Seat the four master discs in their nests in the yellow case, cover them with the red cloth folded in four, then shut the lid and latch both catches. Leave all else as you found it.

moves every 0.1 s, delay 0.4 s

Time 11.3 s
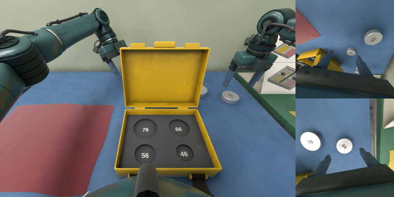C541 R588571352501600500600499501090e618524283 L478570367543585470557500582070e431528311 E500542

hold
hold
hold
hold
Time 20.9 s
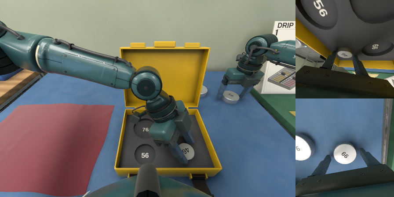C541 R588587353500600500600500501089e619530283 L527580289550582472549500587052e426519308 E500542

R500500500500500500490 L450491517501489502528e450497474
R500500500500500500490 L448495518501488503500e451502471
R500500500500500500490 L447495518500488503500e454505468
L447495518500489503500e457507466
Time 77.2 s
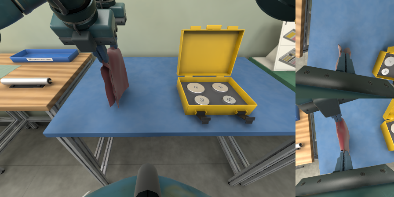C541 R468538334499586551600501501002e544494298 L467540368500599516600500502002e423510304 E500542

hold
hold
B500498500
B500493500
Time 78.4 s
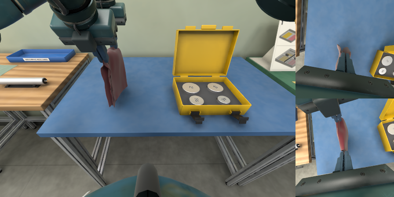C541 R468538334499586551600501501002e544494298 L467540368500599516600500502002e423510304 E500542

B500465501
B500464501
B500463501
B500462500
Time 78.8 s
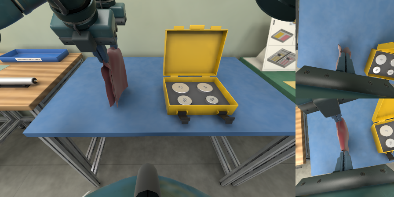C541 R468538334499586551600501501002e544494298 L467540368500599516600500502002e423510304 E500542

B500463500
B499464501
B499466501
B500467501
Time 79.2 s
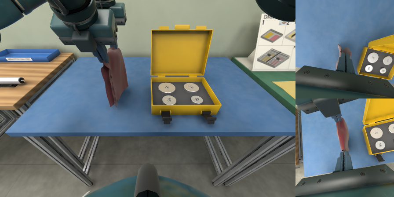C541 R468538334499586551600501501002e544494298 L467540368500599516600500502002e423510304 E500542

B500469500
R500500500 B500472500
B500475501
B500478501
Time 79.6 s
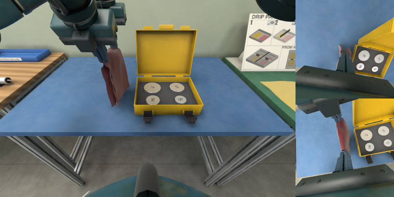C541 R468538334499586551600501501002e544494298 L467540368500599516600500502002e423510304 E500542

B500481500
B500486500
B500490500
B500494500
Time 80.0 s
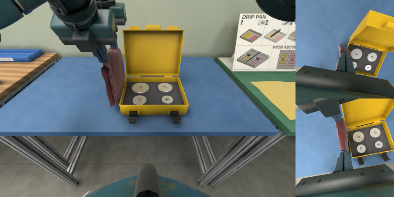C541 R468538334499586551600501501002e544494298 L467540368500599516600500502002e422510304 E500542

hold
hold
hold
hold
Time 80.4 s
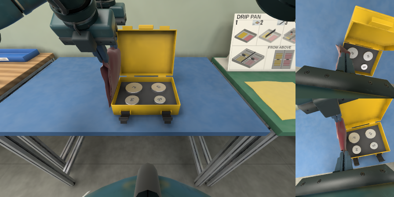C541 R468538334499586551600501501002e544494298 L467540368500599516600500502002e423510304 E500542

hold
hold
hold
hold
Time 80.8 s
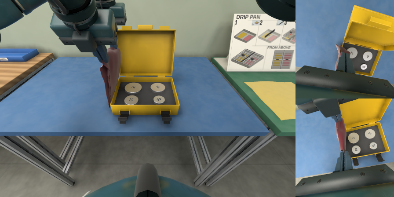C541 R468538334499586551600501501002e544494298 L467540368500599516600500502002e423510304 E500542

hold
hold
R512509500500500501500 L512509500500500501500
R525519500500500503500 L524519500
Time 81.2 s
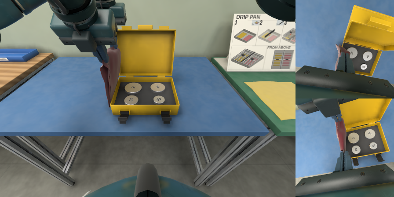C541 R468538334499586551600501501002e544494298 L467540368500599516600500502002e423510304 E500542

R534525501500500504500 L532525501501501502500
R536527500500500503500 L534526501501501503500
R534529499500500503500 L533528500
R532529500500501503500 L531529500501500502500
R530531500500501503500 L529530500501501502500e523510506
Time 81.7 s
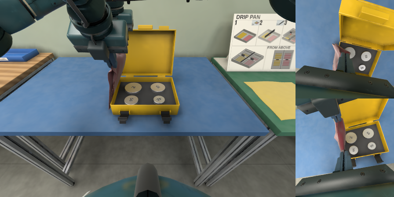C541 R475543335496586551600504501002e550495300 L474546368498599516600501502002e425512305 E500542

R529531499500500503500 L528530500500501502500e523510504
R528532499500500503500 L528529500500500502500
R527530499500500503500 L527527500
R526524499500500503500 L525522500500500501500
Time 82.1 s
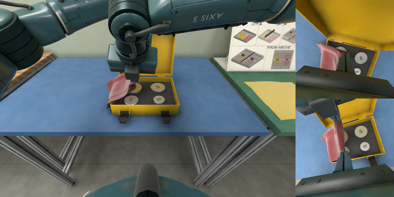C541 R490556335493585551600508501002e568500302 L488558368495598518600505501002e435517309 E500542

R524517499500500503500e526509493 L523516500501500501500
R523513499 L522512500501500501500
R522510500500500502500 L522509500500500501500
R522509500 L522508500500500501500
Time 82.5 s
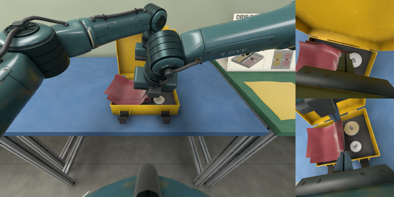C541 R503570335489585552599513501002e581507303 L500571368492598517600508501002e446522311 E500542

R521508500499500501500 L520507500
R512504499 L511504500
R504501500 L504501500
R500500500
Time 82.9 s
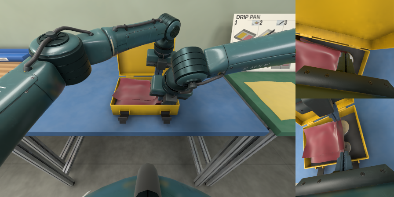C541 R513575335486584552599516501002e593511300 L510576368491598517600509501002e458526310 E500542

hold
hold
R500500500501500501520 L500500500500500501520
hold
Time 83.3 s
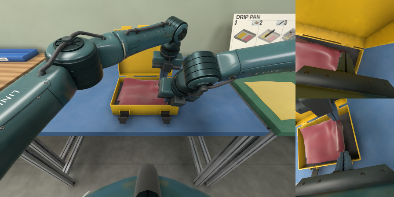C541 R517577335485585551599517501002e599514297 L515577368490598517600510501002e464528309 E500542

R500500500500500500500 L500501500
hold
hold
R502490500500500499500 L502490500
R505475500500500498500 L505476500500500499500
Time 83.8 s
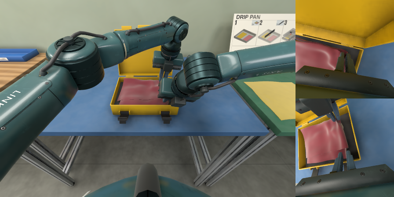C541 R517577335485584552598518501016e599514297 L515577368489598517599511501011e465528309 E500542

R505461501500500496500 L499465500500500497500
R502453502501500493500 L487461499500500496500e480477500
R501448505501500492500 L470469499501500496500
R502446507501500494540e491474489 L455483498501500497500
